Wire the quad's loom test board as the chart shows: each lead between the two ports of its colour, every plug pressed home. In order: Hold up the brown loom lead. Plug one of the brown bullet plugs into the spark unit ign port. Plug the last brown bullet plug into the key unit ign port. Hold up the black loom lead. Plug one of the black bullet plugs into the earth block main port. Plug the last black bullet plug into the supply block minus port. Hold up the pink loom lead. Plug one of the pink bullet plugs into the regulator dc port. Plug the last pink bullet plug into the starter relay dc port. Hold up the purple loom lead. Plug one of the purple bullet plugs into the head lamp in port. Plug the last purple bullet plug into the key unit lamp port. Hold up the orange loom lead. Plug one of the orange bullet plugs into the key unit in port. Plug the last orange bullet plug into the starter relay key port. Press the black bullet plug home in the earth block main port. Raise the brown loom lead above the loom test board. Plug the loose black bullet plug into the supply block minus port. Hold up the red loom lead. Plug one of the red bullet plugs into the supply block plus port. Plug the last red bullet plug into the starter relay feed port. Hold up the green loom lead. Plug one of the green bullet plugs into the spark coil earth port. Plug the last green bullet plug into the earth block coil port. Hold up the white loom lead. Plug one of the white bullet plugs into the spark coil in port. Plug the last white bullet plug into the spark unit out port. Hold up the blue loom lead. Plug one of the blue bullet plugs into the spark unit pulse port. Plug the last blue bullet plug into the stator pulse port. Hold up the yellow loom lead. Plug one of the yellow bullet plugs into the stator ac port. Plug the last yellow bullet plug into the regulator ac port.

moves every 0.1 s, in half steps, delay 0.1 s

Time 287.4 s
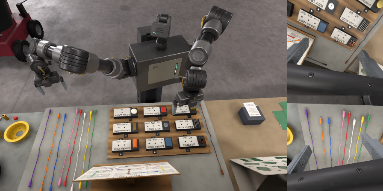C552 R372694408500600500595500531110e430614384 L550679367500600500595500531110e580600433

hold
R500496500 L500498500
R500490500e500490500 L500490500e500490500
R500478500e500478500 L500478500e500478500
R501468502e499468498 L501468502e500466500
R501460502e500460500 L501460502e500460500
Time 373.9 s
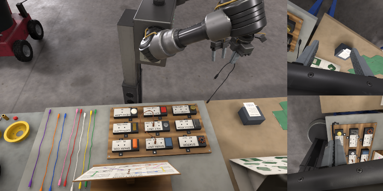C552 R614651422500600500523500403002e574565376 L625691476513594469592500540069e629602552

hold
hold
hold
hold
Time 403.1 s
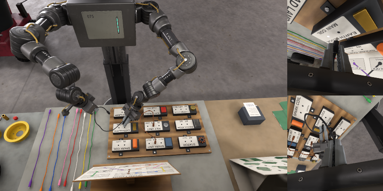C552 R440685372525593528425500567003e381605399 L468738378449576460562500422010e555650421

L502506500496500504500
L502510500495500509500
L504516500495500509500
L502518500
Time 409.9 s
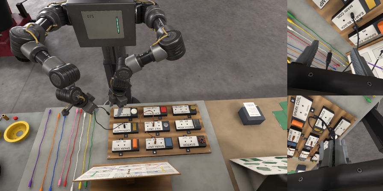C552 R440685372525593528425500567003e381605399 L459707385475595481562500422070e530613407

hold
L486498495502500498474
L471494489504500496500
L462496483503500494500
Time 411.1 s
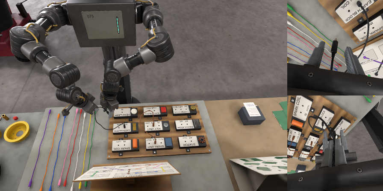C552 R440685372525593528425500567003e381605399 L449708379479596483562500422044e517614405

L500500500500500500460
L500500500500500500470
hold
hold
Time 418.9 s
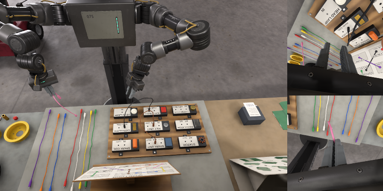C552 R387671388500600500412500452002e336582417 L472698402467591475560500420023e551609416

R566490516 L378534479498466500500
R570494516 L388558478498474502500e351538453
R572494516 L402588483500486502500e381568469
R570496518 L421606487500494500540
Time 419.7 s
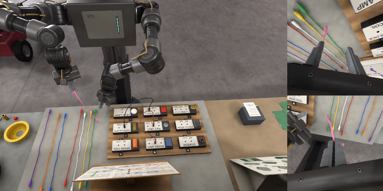C552 R412674394499600500412499452002e356583409 L434732396472591468575500434062e506636405

R502548502 L459576492500500500500
L473550494
R500490502 L490522497
R502476504 L500508502
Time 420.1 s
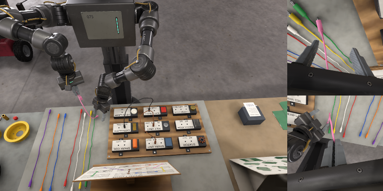C552 R412680394500600500412500452002e357586407 L427743395472591469575500434069e499646407

R502474502
R500480500
R498486498
R498488498
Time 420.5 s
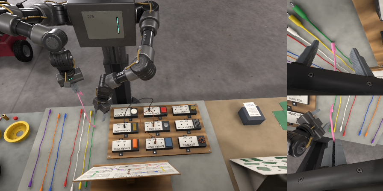C552 R412675394500600500412500452002e356584409 L427743395472591468575500434069e499646407

R500490500
hold
hold
hold
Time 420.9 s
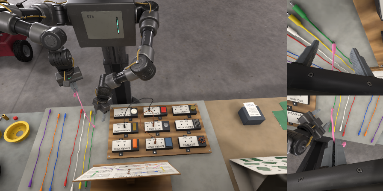C552 R412674394500600500412500452002e356583409 L427743395472591468575500434069e499646407

hold
hold
hold
hold
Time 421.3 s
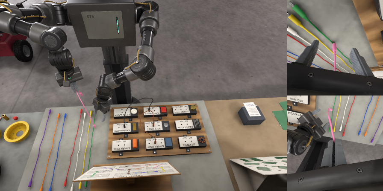C552 R412674394500600500412500452002e356583409 L427743395472591469575500434069e499646407

hold
R500500500
hold
hold
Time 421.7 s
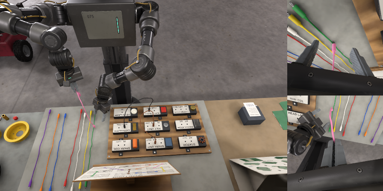C552 R412674394500600500412500452002e356583409 L427743395472591469575500434069e499646407

hold
hold
hold
hold
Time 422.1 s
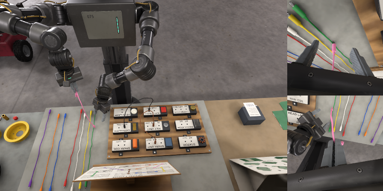C552 R412674394500600500412500452002e356583409 L427743395472591469575500434069e499646407

hold
hold
hold
L491518487498500502475
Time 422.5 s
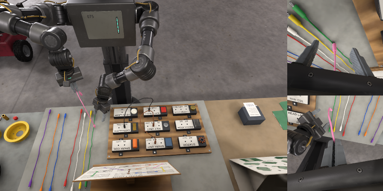C552 R412674394500600500412500452002e356583409 L427743395472591469575500434069e499646407

L482534474496500504500
L475542464494500505500
L472536460
L471528465496500502500
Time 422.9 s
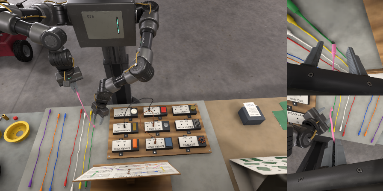C552 R412674394500600500412500452002e356583409 L423751388470589466575500434044e496652409

L475518470498500500460
L484508483498500500460
L495502494500500500470
L500500500
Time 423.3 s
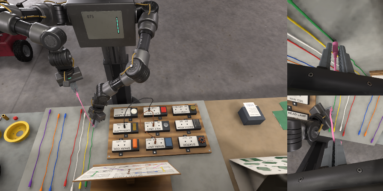C552 R412674394500600500412500452002e356583409 L419753384470589465575500433011e492655410

L502500500
hold
hold
hold
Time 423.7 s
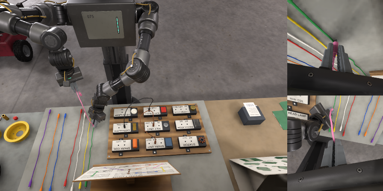C552 R412674394500600500412500452002e356583409 L419753384469589466575500434010e492655410

L502496500
L512480499
L524458500
L542428498
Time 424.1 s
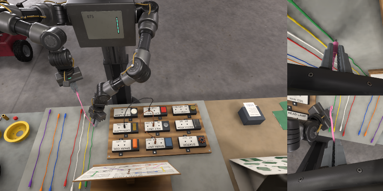C552 R412674394500600500412500452002e356583409 L422749384470589465575500434010e495652409

L558406501e568428476
L568388498e576408477
L570380500e579400483
L572376499e578400493
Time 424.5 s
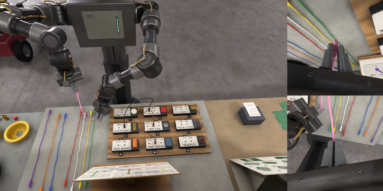C552 R412674394500600500412500452002e356583409 L435727384469589465575500434010e511635405

R504500502500502498500 L572378499e578402501
R524502502501512494500 L580380499500502500500e585400510
R551508503501524490500 L588390498502506500500e599406523
R587512504505540484500e534524481 L606410498502514498500
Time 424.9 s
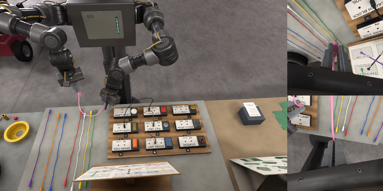C552 R416675394504600500408504460002e358584408 L451703383469589466574500432010e529615407

R617518505506552477500e544534476 L623436501504522498500
R633518506510560473500e550544473 L635464502504530498500
R639520507511562471500e552554473 L641486501504534498500
R639520507515562470500e556560475 L643498501504536500500
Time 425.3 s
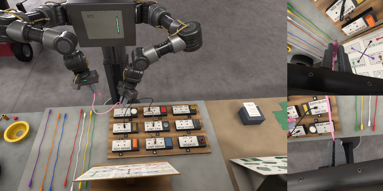C552 R442679395521598502402521499002e369593403 L477694384465590474559500420010e556608419

R639518507519564470500e556566477 L641500499502538500500
R637518508523562470500e558570481 L639500501502538502500
R639518507526562472500e565568486 L641500501500538502500
R639518505530560471500 L641498501500538504500
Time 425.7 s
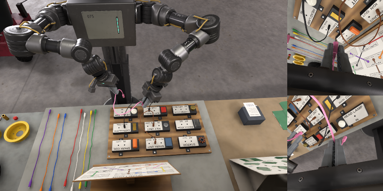C552 R471683397541591503418535545002e382606399 L506694384458589485536502407010e577610435

R639516505532558471500 L641500503500538504500
R639516505535556471500 L641500501498536504500
R637516506537554470500 L639502499498536504500
R635518506540552472500e576580515 L635508500499536506500
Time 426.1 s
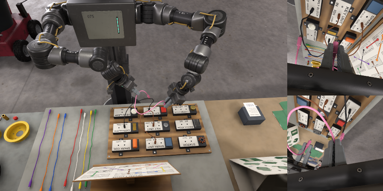C552 R499686398559580505450532581002e397623399 L535694384452588497510502401010e585610445

R635516506542552472500 L629520500497534506500e493520487
R631514506542546474500 L600544501496526504500
R619514505542540476500 L568568502498518504500e481546466
R593512506532530481500 L538586501500512502500e479556464
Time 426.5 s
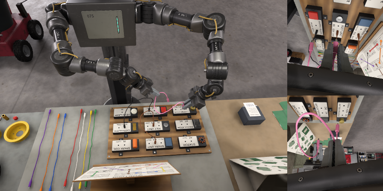C552 R526689400574567506484509598002e413638405 L557702385447585505491500400010e583616441

R558508501521522486500 L516592499
R526504500511512493500 L502594500500502498500
R506498499 L498592500
L496594500
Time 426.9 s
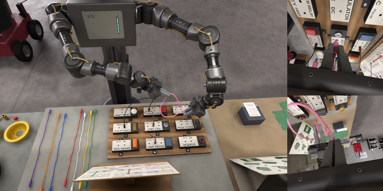C552 R534690400578562505495499600002e419643409 L559721385447585507488500401010e578629435

L498592500
L500578500
L500554500
L500528500
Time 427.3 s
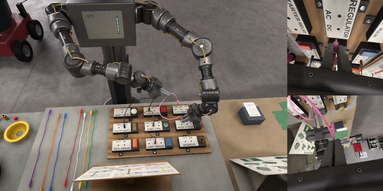C552 R535690400578562505494500600002e419643409 L559737385447585506488500401010e574640432

hold
hold
hold
R500500500
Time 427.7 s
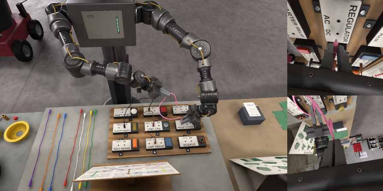C552 R534690400578562505494500600002e419643409 L559738385448585506489500401010e573641432

hold
hold
hold
hold
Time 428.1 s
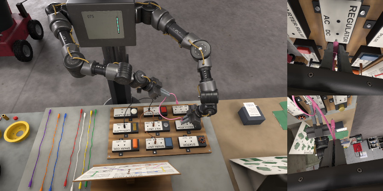C552 R534690400578562505494500600002e419643409 L559738385448585506489500401010e573641432

hold
L504510498500500502500
L506522497
L506528499500500502500
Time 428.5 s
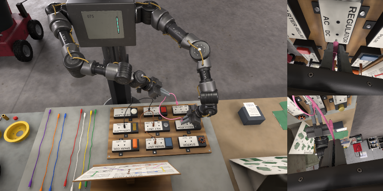C552 R534690400578562505494500600002e419643409 L560740384447584506489500401010e571643431

L502526500
L500524500
L500526500
L500524500
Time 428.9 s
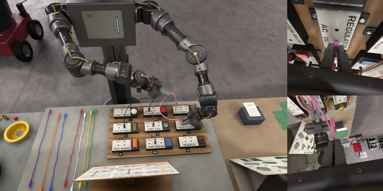C552 R534690401579562504494500600002e419643409 L560744384446584506489499401010e569647430

hold
hold
hold
hold
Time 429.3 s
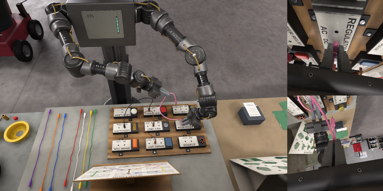C552 R534690400579562505494500600002e419643409 L560744384445584506489500401010e568648430

L500504500
L500496500
L500494500
hold
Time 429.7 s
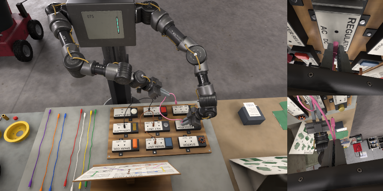C552 R535690400578562505494500600002e419643409 L560744384446584507488500401010e570647430

hold
hold
hold
hold
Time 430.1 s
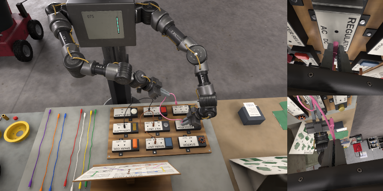C552 R534690400578562505494500600002e419643409 L560744384446584506489500401010e570647431

hold
hold
hold
hold
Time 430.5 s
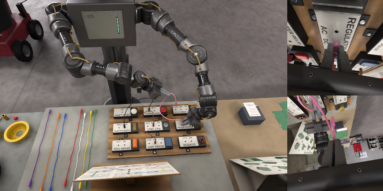C552 R535690400578562505494500600002e419643409 L560744384446584506489500401010e570647431

L500496500500500500513
L500500500
hold
L502498502
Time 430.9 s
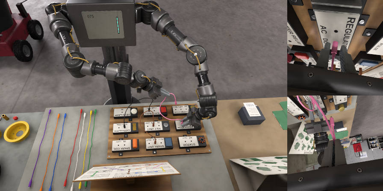C552 R534690400578562505494500600002e419643409 L560744384446584506488500401023e569647430

L512480499
L524458500
L523430514
L513410533500500500540
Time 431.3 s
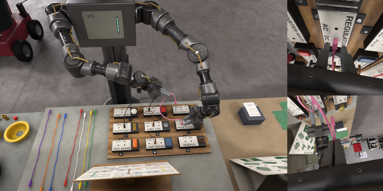C552 R534690400578562505494500600002e419643409 L564736385446584506489500401023e573641432

L493392559500500500540
L479386574500500496540
L474394563498502480535
L476412542497502464500
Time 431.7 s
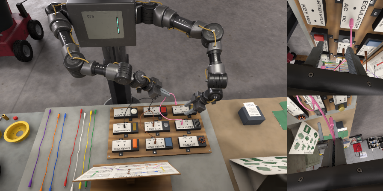C552 R535690400578562505494500600002e419643409 L561714397452587505489499401063e589623450

L480442518497502464500
L486468505498500474500
L494488499
L500498500502500496500
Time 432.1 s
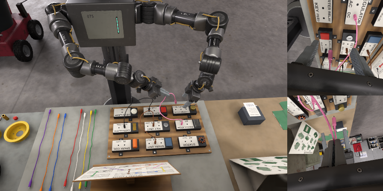C552 R534690400579562505494500600002e419643409 L558706399469595503489499401070e591617454

hold
hold
L498498500
hold
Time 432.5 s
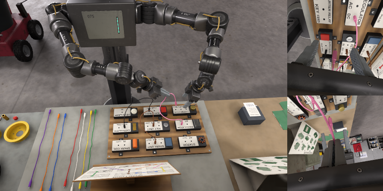C552 R535690400578562505494500600002e419643409 L559706400469595504489500401070e591617454

hold
hold
hold
hold
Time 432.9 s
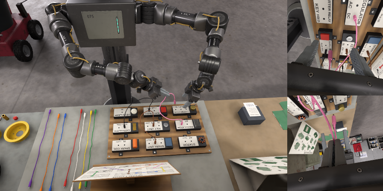C552 R534690400578562505494500600002e419643409 L559706399469595504489500401070e591617453

hold
hold
hold
hold
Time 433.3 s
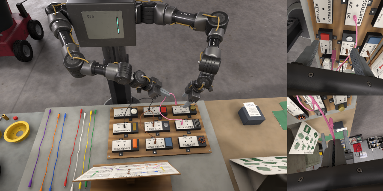C552 R534690400578562505494500600002e419643409 L559706399469595504489500401070e591617453

hold
hold
hold
hold
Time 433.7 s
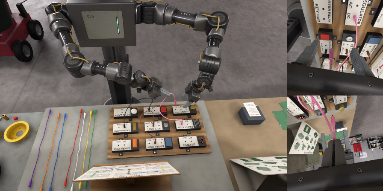C552 R534690400578562505494500600002e419643409 L559706399469595504489500401070e591617453

hold
hold
hold
hold
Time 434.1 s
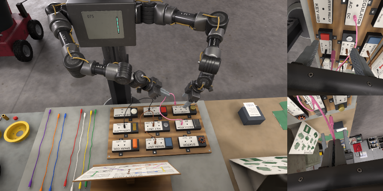C552 R534690400578562505494500600002e419643409 L559706399469595504489500401070e591617453

L480506502500500500474
L462512501
L452516500
L452516500
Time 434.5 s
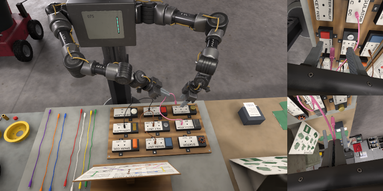C552 R534690400578562505494500600002e419643409 L553708400469595504488500401044e590618452

L458514502
L466512503
L480506502
hold
